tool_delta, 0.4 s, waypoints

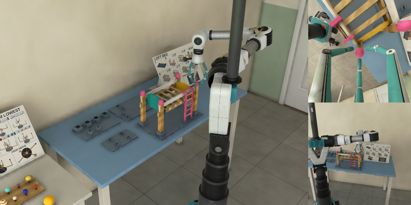R 264 1066 1988, 0 100 0, 31 0 95, 44, tips 0 -29 200, 25 14 199, -25 14 199. Base. Camera 1296, 0 52 85, 100 0 0

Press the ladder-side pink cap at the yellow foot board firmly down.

R500500500500500501480t500511500i491495501m509495501 B500500500
